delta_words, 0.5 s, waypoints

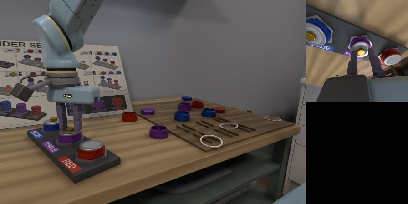R -195 149 430, 0 100 -1, 98 0 -18, 25. Base. Camera 206, 1 21 98, 100 -2 0

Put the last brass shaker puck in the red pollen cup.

R left 1 up 11 away 1 tipaway 0 B500500500
